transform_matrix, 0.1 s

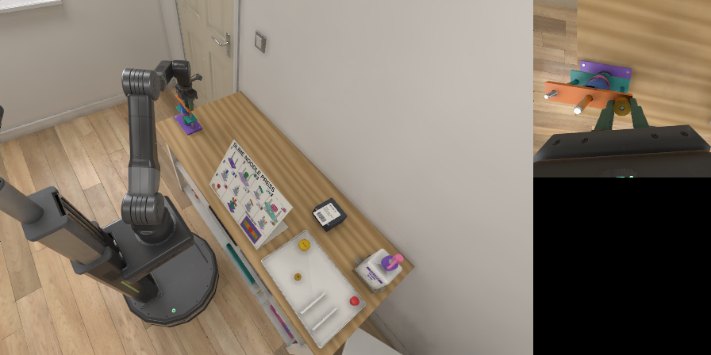R 498 495 949, 0 1 -100, 23 -97 0, 27. Base. Camera 73 -548 1928, 42 38 -83, 78 -61 11
matrix: 0.972 0.233 0.004 0.498 0.233 -0.972 0.005 0.495 0.006 -0.004 -1.000 0.949; gripper: 0.027
base: 0.000 0.000 0.000

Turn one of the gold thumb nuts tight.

matrix: 0.970 -0.242 -0.002 0.498 -0.242 -0.970 0.006 0.494 -0.003 -0.006 -1.000 0.949; gripper: 0.020
